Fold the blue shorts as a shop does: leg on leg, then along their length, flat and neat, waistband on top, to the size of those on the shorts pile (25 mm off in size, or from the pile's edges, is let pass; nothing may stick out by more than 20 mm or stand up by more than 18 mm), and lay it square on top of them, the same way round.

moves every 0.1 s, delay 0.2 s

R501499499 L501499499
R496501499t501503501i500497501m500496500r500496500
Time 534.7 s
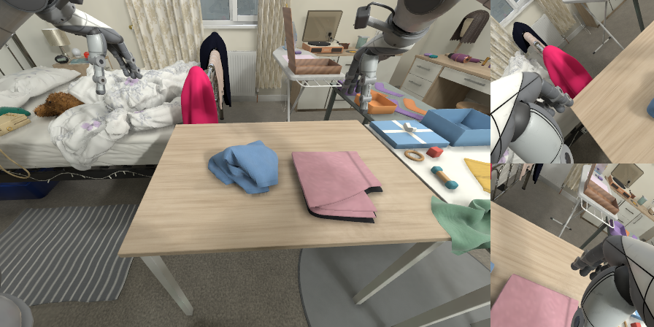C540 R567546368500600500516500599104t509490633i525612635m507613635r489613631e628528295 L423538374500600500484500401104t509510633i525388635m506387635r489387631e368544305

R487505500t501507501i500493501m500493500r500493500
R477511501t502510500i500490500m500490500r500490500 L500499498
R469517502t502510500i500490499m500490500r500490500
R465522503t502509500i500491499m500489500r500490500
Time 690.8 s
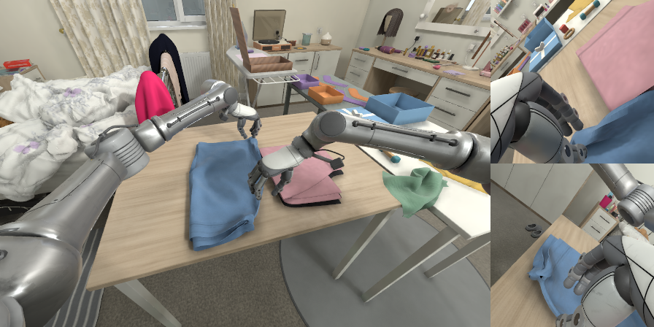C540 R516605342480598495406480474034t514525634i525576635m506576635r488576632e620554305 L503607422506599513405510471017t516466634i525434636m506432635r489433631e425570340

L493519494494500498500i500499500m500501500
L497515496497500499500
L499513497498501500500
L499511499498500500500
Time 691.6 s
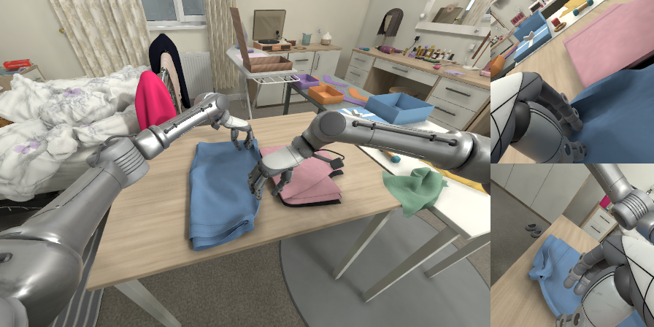C540 R516605342480598495406480474034t514525634i525576635m506576635r488576632e620554305 L498620419509600499405509470014t516464634i525434636m506434635r489434632e424575339

hold
hold
Lt499505500i500497500m500496500r500496500
L501501499t498510500i500493500m500493500r500492500
Lt498514500i500490500m500490500r500490500
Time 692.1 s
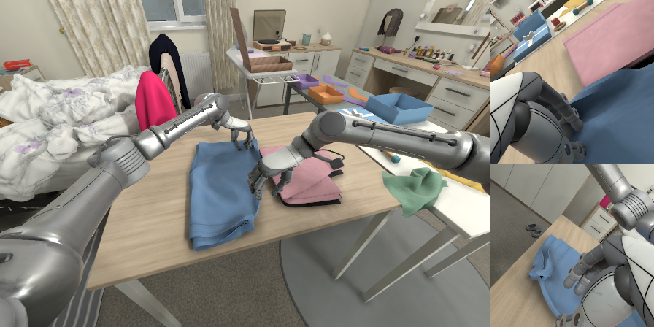C540 R516605342480598495406480474034t514525634i525576635m506576635r488576632e620554305 L498620419509600499405508469014t516464634i525434636m506434635r489434632e425575339

L501501499t497519500i500489500m500489500r500489500
Lt496522500i500489500m500489501r500489500
L500501499500500501500t496524499i500487500m500489500r500489500
L500501499t496525498i500485499m500489500r500489500
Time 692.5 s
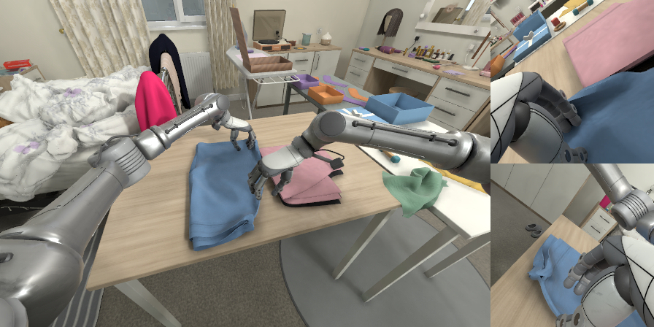C540 R516605342480598495406480474034t514525634i525576635m506576635r488576632e620554305 L498620419509600499405509470032t515473633i525424635m506424635r489423632e425575339

Lt496524498i500488500m500489500r500489500
L500501499t497522497i500490500m500489500r500489500
L500501499t497517497i500492500m500489500r500489500
L500501499500500500500t498514497i500491500m500489500r500490500
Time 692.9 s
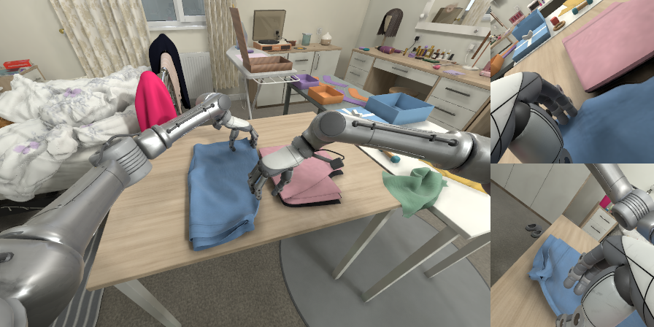C540 R516605342480598495406480474034t514525634i525576635m506576635r488576632e620554305 L499620419508600499405508470073t511498632i525407635m506410635r489409632e426575339

Lt498513498i500490500m500489500r500490500
L500499499i500491500m500489500r500490500
L500499499500500500500t500503500i500496501m500492500r500492499
L501500499t500499501i500496500
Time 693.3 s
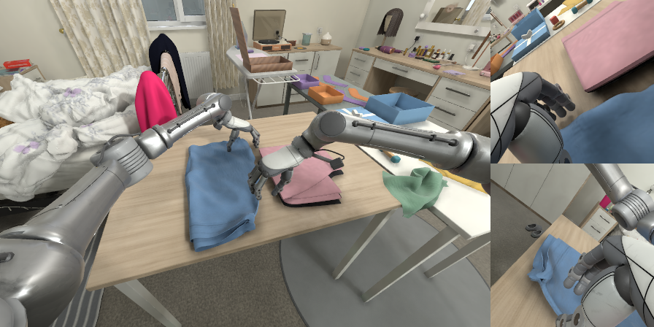C540 R516605342480598495406480474034t514525634i525576635m506576635r488576632e620554305 L499620419508600499405507470104t508517630i525395635m506395635r489395632e426575339

Lt501496502
L501499499500500500500t501494502r500499500
L501499499t501492503
Lt501492503
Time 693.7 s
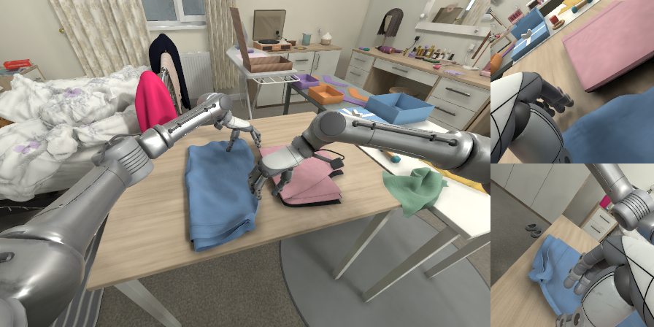C540 R516605342480598495406480474034t514525634i525576635m506576635r488576632e620554305 L499620419507600499405507470104t507520629i525389635m507388635r489387631e427575339

L501500499500500500500t501492503
L502500499t501493502
Lt501493502
Lt501493502
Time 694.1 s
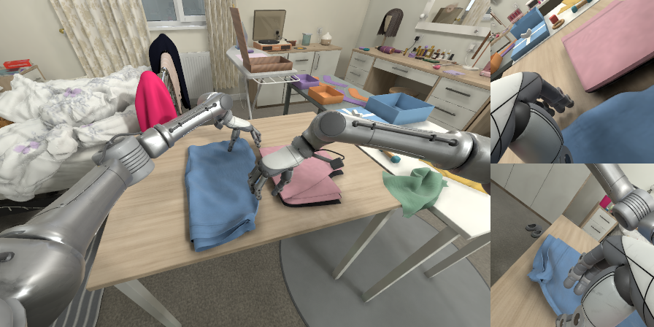C540 R516605342480598495406480474034t514525634i525576635m506576635r488576632e620554305 L500620420507600499405506469104t508514632i525390636m507388635r489387631e428574340

L502500499500500500500t501493502
Lt501493502
Lt501493502
L502500499
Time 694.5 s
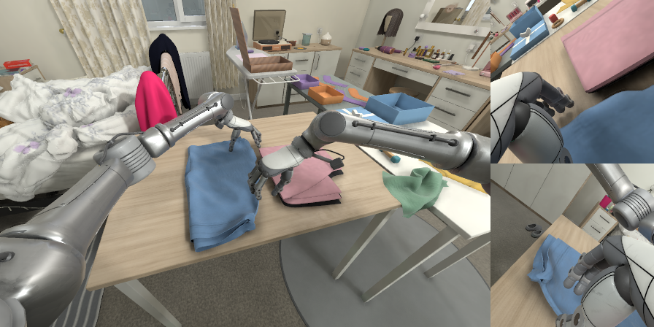C540 R516605342480598495406480474034t514525634i525576635m506576635r488576632e620554305 L500620420506600498405505469104t509511633i525390636m507388635r489387631e428574340

hold
hold
L502500499
hold
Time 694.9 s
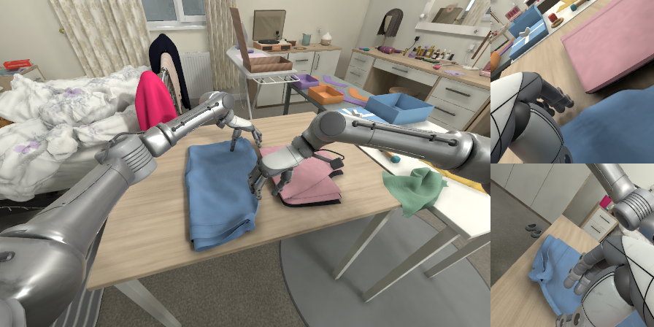C540 R516605342480598495406480474034t514525634i525576635m506576635r488576632e620554305 L500620420505600498405505470103t509508633i525390636m507388635r489387631e429574340

L502501499500500500500
hold
L502500499
hold
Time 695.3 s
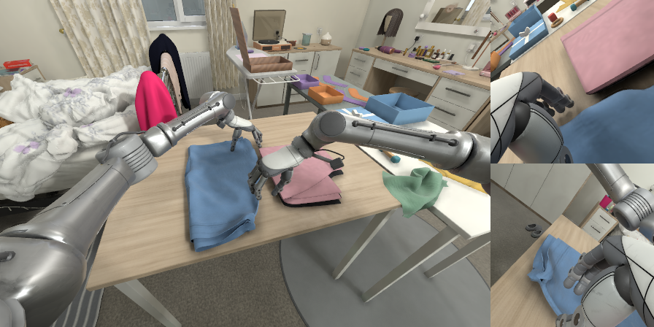C540 R516605342480598495406480474034t514525634i525576635m506576635r488576632e620554305 L501620420505600498405504469103t509508634i525390636m507388635r489387631e430574340

hold
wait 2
R501497500500502501500t500497500i500503500m500503500r500503500 L500494498t501497501
R502495501500505502500t499494500i500507500m500506500r500507500 L500488498501500499500
R504492503500509502500t499491500i500509500m500509500r500510500 L499481498502498498500t500498500
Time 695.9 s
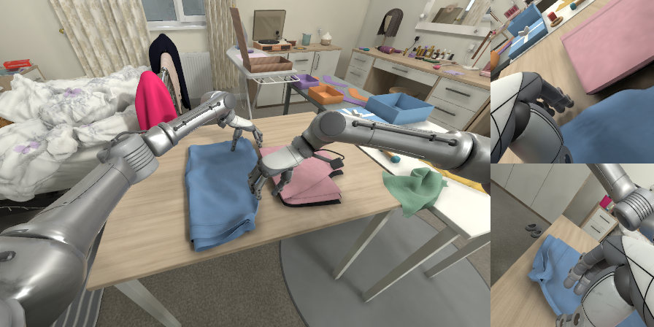C540 R516605342480598495406480474034t514525634i525576635m506576635r488576632e620554305 L501620420504600498405504469103t509508634i525390636m507388635r489387631e430573340

R506489505500512501500t498490499i500510500m500510500r500510500 L497476497503496498500t500503499
R507488506500513501500t498489499i500511500m500511500r500510500 L496475494503493497500t499505499e481494498
R508488507500514501500t498489500i500511500m500511500r500511500 L496476492503491497500
R508489508500514502500t498489500i500511500m500511500r500511500e510487490 L496477489502489496500
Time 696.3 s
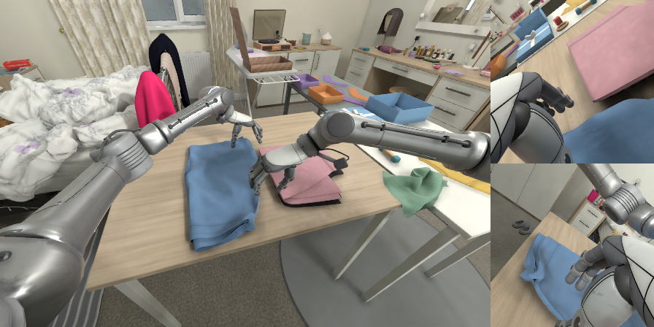C540 R517603343478597496404478483049t513518634i525584635m506584635r488585632e623552302 L501615419506600500406506468100t510505634i525390636m507388635r489387631e426572340

R509489509500513502500t498489500i500510500m500511500r500511500 L496479486502489496500
R509489510500513501500t498489500i500510500m500511500r500510500 L495481483502489496500
R509489510500513501500t498489500i500510500m500510500r500511499 L495482481502490496500
R508491508501511501500t499491499i500509499m500509500r500509499 L496486483502492497500
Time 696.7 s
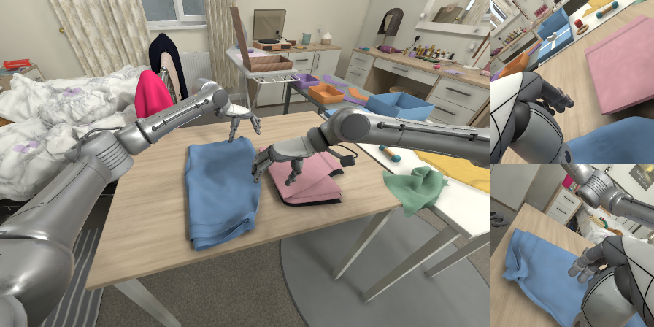C540 R521597348475597501403475504081t511503634i525600636m506600635r488600632e628545298 L499603416510599505412512454104t509510633i525390636m506388635r489387631e415570337

R507494506501507501500 L498491487501494498500
R504496503500504501500 L499495492
R501498501 L500498497500499500500
L500499499
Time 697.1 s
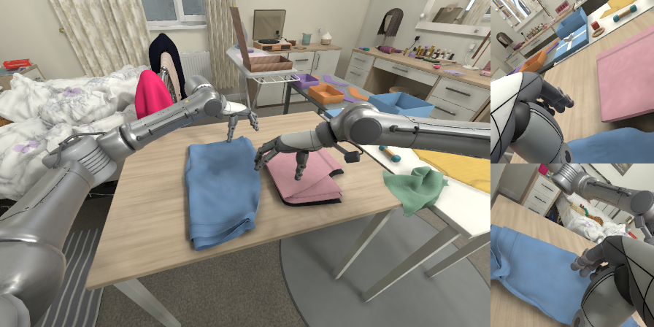C540 R524593352475597505405474519104t509491633i525611635m506611635r488612631e631541294 L498597410514599510419517444104t509510633i525390636m506388635r489387631e406571334

hold
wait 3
L499500500
hold
hold
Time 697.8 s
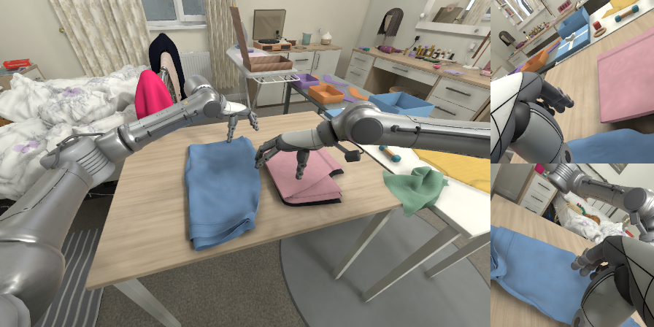C540 R524593353474596505406474521104t509490633i525612635m506612635r488613631e631541294 L498597409514599510420517443104t509510633i525390636m506388635r489387631e406571333

hold
B498499502
B490495510
B479489520
B468483531
